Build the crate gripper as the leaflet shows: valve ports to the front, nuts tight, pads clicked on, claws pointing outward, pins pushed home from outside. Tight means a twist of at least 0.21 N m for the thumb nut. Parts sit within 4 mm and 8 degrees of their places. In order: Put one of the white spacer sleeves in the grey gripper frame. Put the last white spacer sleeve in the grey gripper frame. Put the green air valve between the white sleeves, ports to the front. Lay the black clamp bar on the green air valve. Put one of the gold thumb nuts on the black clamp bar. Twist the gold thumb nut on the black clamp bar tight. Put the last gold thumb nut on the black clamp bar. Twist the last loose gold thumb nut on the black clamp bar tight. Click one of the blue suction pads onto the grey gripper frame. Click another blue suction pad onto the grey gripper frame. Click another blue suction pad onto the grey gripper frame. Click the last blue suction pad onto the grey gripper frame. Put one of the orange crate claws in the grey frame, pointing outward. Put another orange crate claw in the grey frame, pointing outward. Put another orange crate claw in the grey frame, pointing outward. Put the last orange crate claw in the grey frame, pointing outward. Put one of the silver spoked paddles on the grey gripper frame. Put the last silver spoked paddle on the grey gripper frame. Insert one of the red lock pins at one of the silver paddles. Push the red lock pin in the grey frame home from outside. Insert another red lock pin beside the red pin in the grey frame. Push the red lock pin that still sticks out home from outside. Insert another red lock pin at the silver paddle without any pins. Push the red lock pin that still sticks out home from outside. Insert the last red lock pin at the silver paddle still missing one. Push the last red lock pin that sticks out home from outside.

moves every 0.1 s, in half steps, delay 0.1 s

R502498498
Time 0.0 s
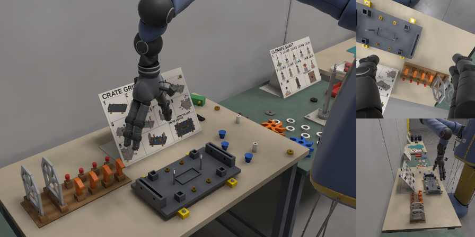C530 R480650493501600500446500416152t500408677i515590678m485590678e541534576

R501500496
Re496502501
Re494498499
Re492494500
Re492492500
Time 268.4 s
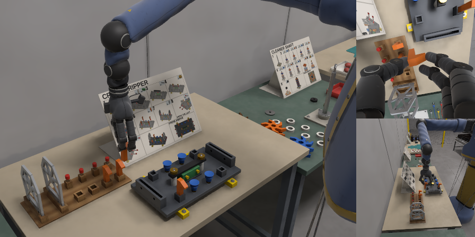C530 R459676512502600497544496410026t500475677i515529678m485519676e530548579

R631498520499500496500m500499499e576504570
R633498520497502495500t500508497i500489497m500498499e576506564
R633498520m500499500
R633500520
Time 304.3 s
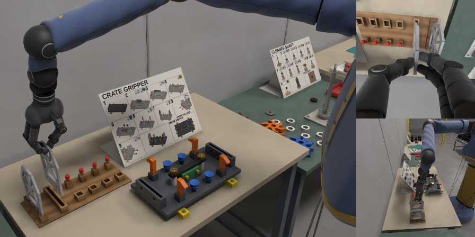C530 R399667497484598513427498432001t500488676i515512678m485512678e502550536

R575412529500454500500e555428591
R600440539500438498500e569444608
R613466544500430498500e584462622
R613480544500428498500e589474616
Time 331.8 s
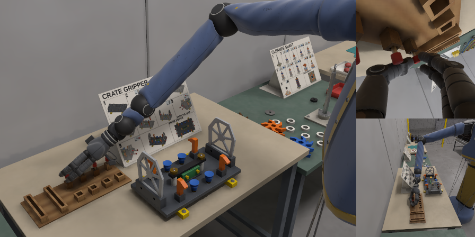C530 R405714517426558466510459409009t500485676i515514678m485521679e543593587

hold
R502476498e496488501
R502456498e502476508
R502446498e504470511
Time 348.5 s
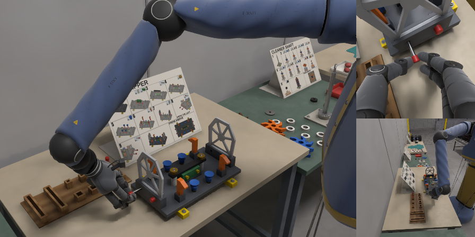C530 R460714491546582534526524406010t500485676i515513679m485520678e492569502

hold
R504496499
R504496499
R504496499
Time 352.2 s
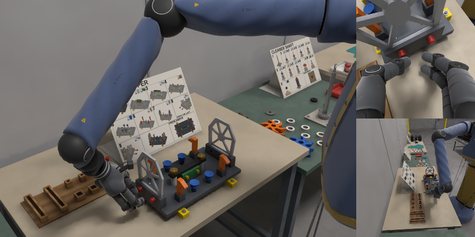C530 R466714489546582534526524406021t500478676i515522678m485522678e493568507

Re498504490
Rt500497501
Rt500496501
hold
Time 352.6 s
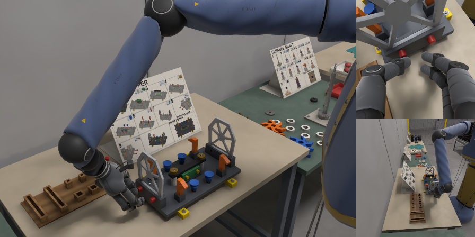C530 R466714489546582534526524406020t500479676i515522678m485522678e493567506

hold
R485490487498502500500t500497501i500499500m500499500
R465478477497506505500t500501500i500498499
R448466484491520516500t500506498i500496498m500497499
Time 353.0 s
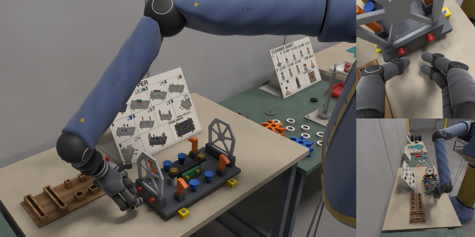C530 R464713488546583532525523406022t500476677i515521678m485521678e493567505

R444460505483534526500t500509497i500494498m500495499
R453464530480538533500t500499501i500501501m500500501e532456634
R468474541481538535500m500501501e544462644
R478478541483538536500t500495502
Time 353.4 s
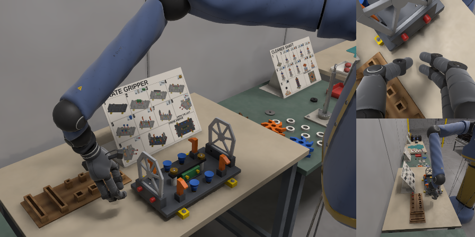C530 R453706490534593515499516401015t500481676i515518677m485519678e496560521

R478478543485540538500
R477478546488542539500
R475478548491546545500
R474478552494548548500
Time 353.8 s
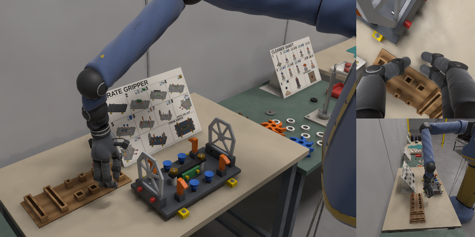C530 R447703499510600500468503405020t500478677i515521678m485520678e509556552

R474478554496550550500e575506605
R474478552500550551500
R473478548507550552500
R473480548512550549500
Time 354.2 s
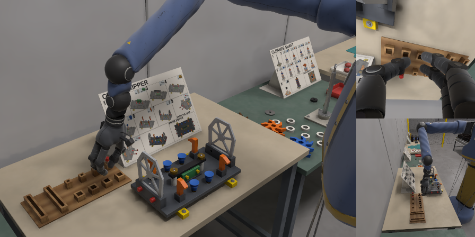C530 R440699511475597503438486423020t500478677i515521678m485520678e524556573

R471480547518550547500
R469482547522550547500e479520476
R468486545525550544500e457528448
R469490547531550541500e437546423
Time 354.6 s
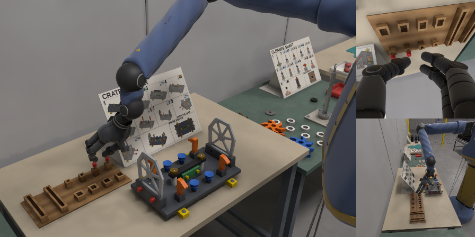C530 R433695523451582528421471446020t500478677i515521678m485520678e526560575

R472516541532548536500e429578400
R472542534531542532500e428594386
R484560520522528520500
R493554507515514511500
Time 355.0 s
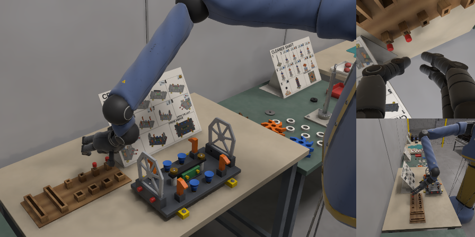C530 R427700533448562559415461465020t500478677i515521678m485520678e513572558

R502532502
hold
R504498497
hold
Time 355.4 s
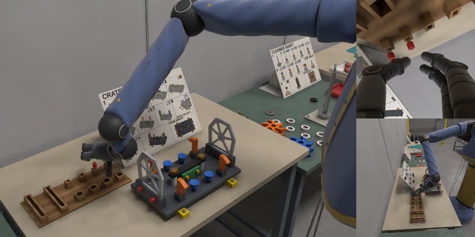C530 R426706534448558563415460467020t500478677i515521678m485520678e510581551

hold
hold
R502514498
R504530497500500498500
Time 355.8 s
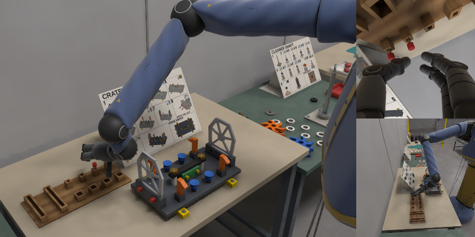C530 R426706534448557563415460467020t500478677i515521678m485520678e510582550

R504536497e499520494
R504530497e498518492
R503518495e499512496
hold
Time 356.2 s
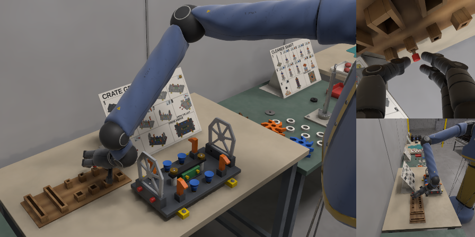C530 R426714534449558563414461467020t500478677i515521678m485520678e509586549

hold
hold
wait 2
Rt500508500i500492500
hold
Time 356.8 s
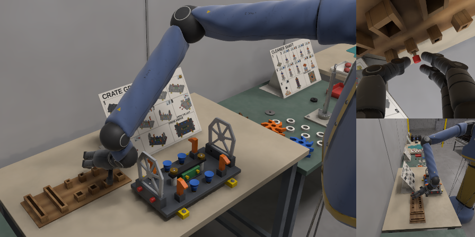C530 R426714534449558563414460467020t500478677i515521678m485520678e509586549

hold
Rt500504499i500496499
Rt500505498i500493498
Rt500506498i500491497
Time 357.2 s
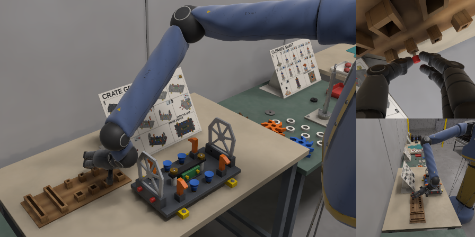C530 R426714534449558563414460467011t500484677i515516679m485520678e509586549

Rt500508497i500488496
Rt500509497i500486495
Rt500509497i500485495
Rt500510496i500484494
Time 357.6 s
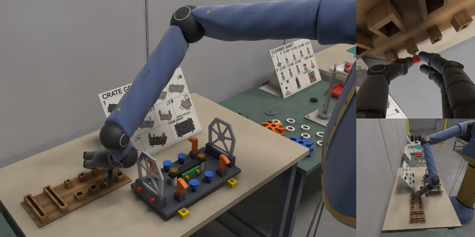C530 R426714534449558563414460467009t500485677i515514679m485520678e509586549

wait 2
R502476498
R502456498
R502448500
R504456499e500472508
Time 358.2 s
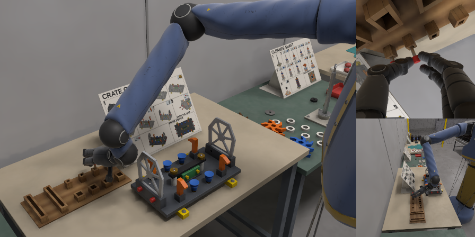C530 R426710534448558563415460467009t500485677i515514679m485520678e510584550

R502470500
hold
hold
hold
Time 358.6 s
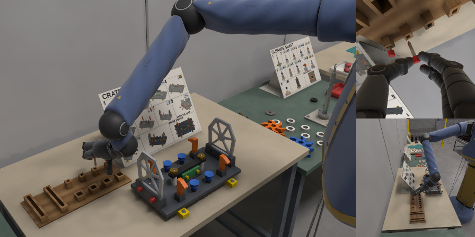C530 R427704534448558563414460467009t500485677i515514679m485520678e510580551

R506468499500502500500
R515438501498504498500
R537416509489510494500e513428532
R565416517480518490500
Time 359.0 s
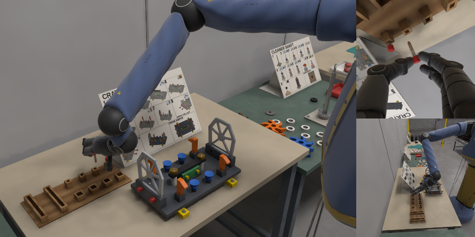C530 R428698534450559563414461468009t500485677i515514679m485520678e511576553

R592430530471528488500e528382547
R610456539464534485500e543388559
R614466540460536486500e572428591
R619472541459536488500e600468620
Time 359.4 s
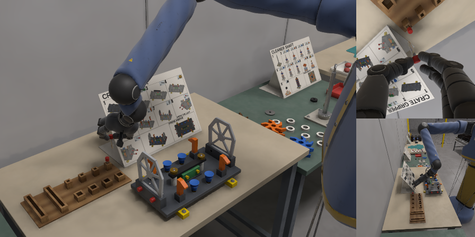C530 R445685540464574558408463491009t500485677i515514679m485520678e517554564

R614474540460534492500e610486620
R608476537462532494500e620494616
R601476534465532497500e624498607
R596480531465530499500e631502600
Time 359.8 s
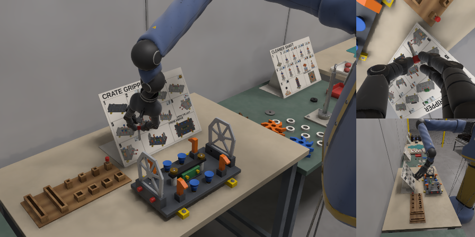C530 R470681548480589541408469523009t500485677i515514679m485520678e540548588

R594480530465528501500
R590480529468526504500
R588482529471524506500
R583482528471522506500e655516568
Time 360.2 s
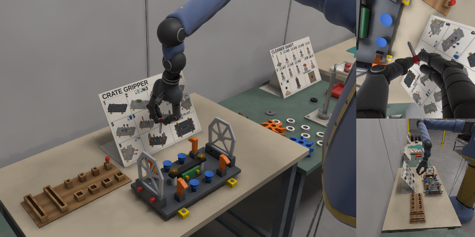C530 R490677554485596522415476548009t500485677i515514679m485520678e568549607

R581482526473522508500
R579484525475522507500
R578484523475522509500
R574484524476520511500
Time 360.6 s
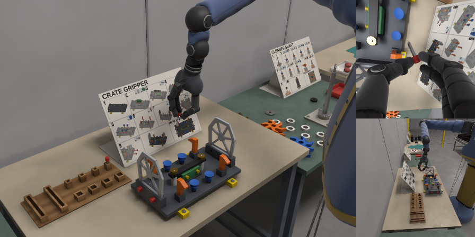C530 R507674560482598506426482565009t500485677i515514679m485520678e599553619

R574484524478520511500
R574486524478520513500
R572486522478520513500
R571486520480518514500
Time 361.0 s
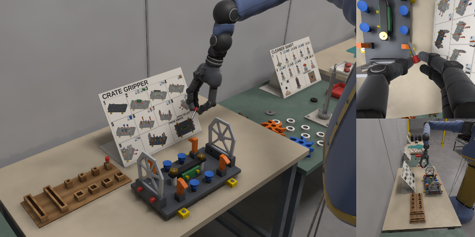C530 R522671565473596494438488578009t500485677i515514679m485520678e634559623

R570486520482518514500
R570490520483520516500
R571498518481520516500
R573508520481520518500
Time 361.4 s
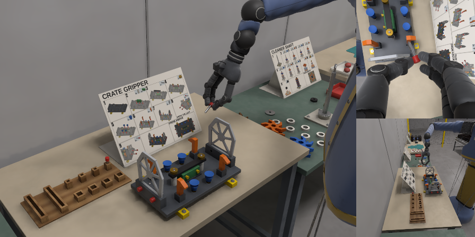C530 R537668569462591486451493587009t500485677i515514679m485520678e667566619

R573512520482520520500
R568540515484520520500
R561580508486520519500
R539610500489516517500e545510472
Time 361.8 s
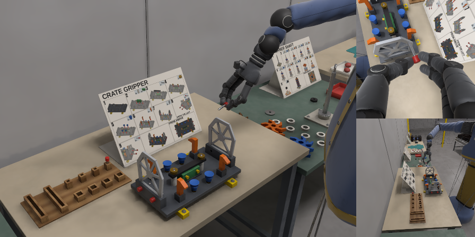C530 R551672573448583482465499594009t500485677i515514679m485520678e698570606

R515622493494510511500e487506507
R493622487e434502536
R484620483e402504549
R485598485e395498548
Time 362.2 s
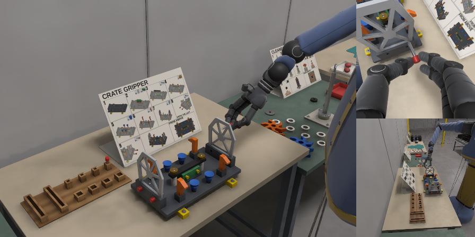C530 R555697572440578482473501596009t500485677i515514679m485520678e697571607

R491574487500500500500e408496537
R498544488
R498516492
hold
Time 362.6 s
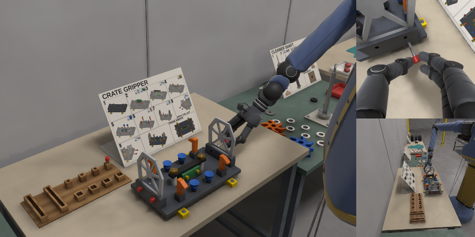C530 R553713570440578482473502596009t500485677i515514679m485520678e679570615

hold
R502498498
hold
R500498498
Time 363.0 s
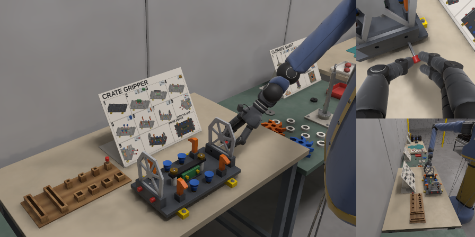C530 R553714570440578482473502596009t500485677i515514679m485520678e678570615

hold
R500498498
hold
hold
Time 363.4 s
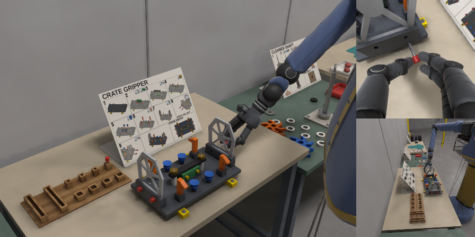C530 R553714570440578482473502596009t500485677i515514679m485520678e677570615

R501496496
R496496493
R491494487
R491494486
R491496487
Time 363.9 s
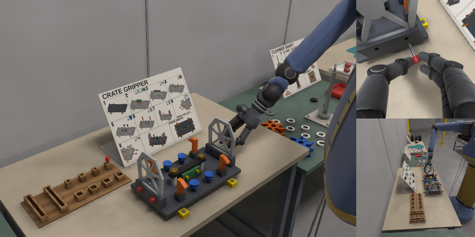C530 R552714569440578482473502596009t500485677i515514679m485520678e676571616

R494498491
R494496491
hold
hold
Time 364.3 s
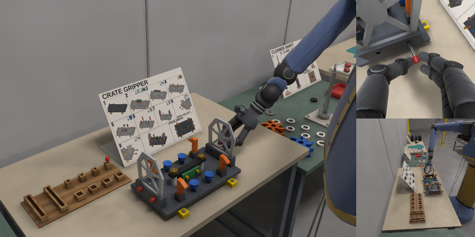C530 R550714567440578482473502596009t500485677i515514679m485520678e674571617

hold
R502498498
R499498496
R492498489
R484496483
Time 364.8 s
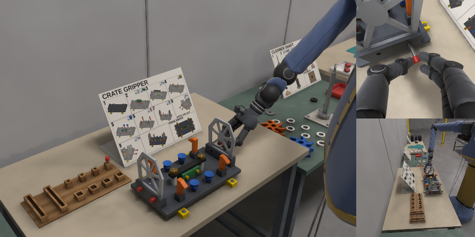C530 R550714567440578482473502596009t500485677i515514679m485520678e673571617

R481496479
R481498479
R489498486
hold
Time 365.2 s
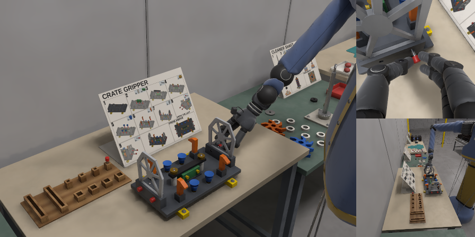C530 R546714564440578482473502596009t500485677i515514679m485520678e667571618

hold
hold
Rt500501500i500499500
Rt500501500i500499500
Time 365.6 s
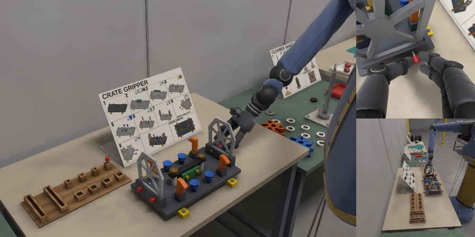C530 R545714563440578482473502596009t500485677i515514679m485520678e667571619

Rt500499500i500501500m500502500
Rt500497499i500502499m500503500
Rt500496499i500503499m500505500
Rt500492500i500507499m500505500
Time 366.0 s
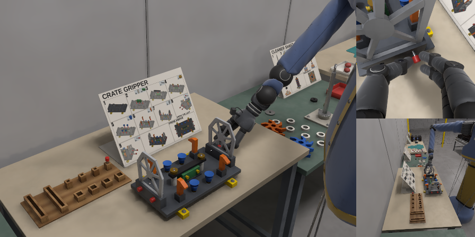C530 R545714563440578482473502596013t500484677i515516679m485522678e667571619

Rt500494500i500506499m500502500
Ri500504500m500498500
R509496504t500499500i500501500m500496500
R524496518
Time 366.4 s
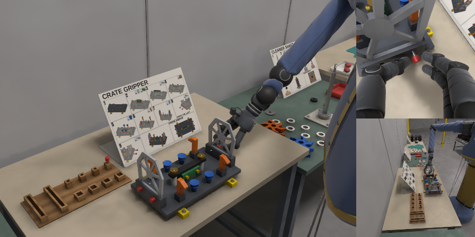C530 R545714563440578482473502596024t500477677i515522678m485525678e667571619

R525496532i500499500
R508492539
R488490529
R480494512
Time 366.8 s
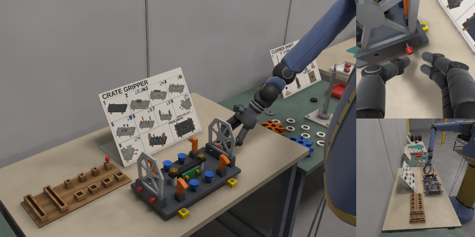C530 R549713569440578482473502596022t500477677i515522678m485522678e673571617

R478496494
R481496486
R487496484
hold
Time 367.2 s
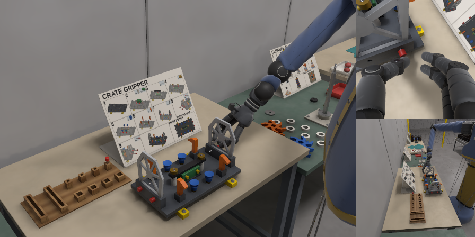C530 R544713570440578482473502596022t500477677i515522678m485522678e670571618

hold
hold
Rt500498501
R498494498t500497501
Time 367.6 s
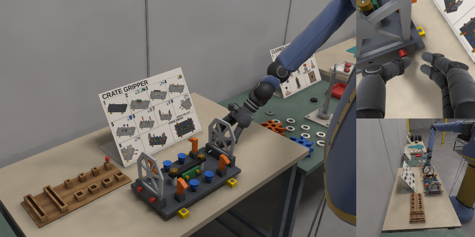C530 R544713570440578482473502596020t500479676i515522678m485522678e669571618

R502484502
R509470504
R509450504t500497501
R506436501t500500499e550486486
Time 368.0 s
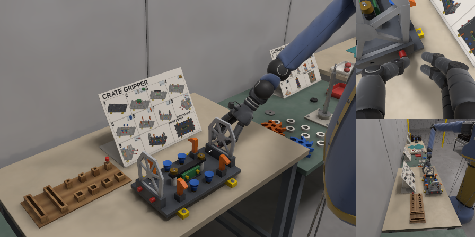C530 R544710570440578482473502596023t500476677i515522678m485522678e673570617

R504440497t500501500
R502456498
R498474498t500501500
hold
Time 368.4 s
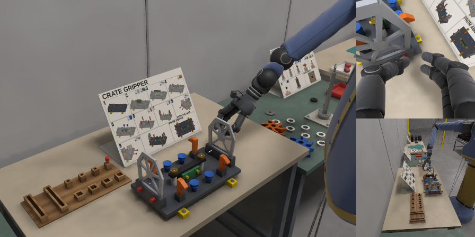C530 R545699570440578482473501596023t500477677i515522678m485522678e682568614

hold
hold
hold
hold
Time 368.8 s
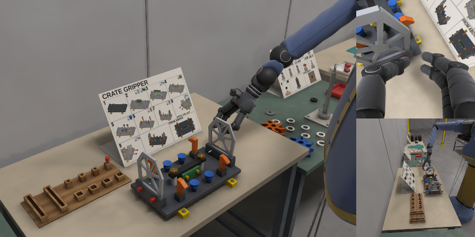C530 R545698571440578482473502596022t500477677i515522678m485522678e682568614

R503496495
hold
hold
hold
B500503498
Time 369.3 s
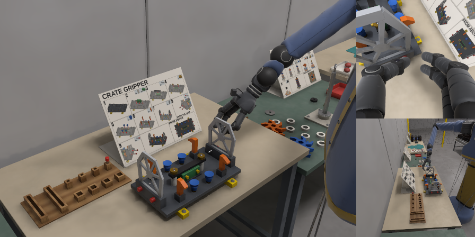C530 R545698571440578482473502596022t500477677i515522678m485522678e682568614

B500510493
B499519485
B499529476
B499539469
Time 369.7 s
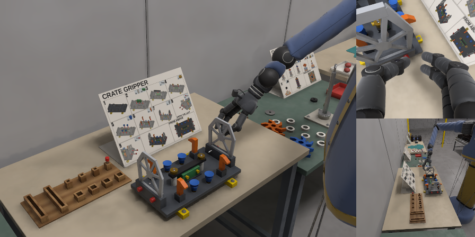C530 R547698569439578483475502597022t500477677i515522678m485522678e686568608

B498548462
B498555456
B499561451
B499566447
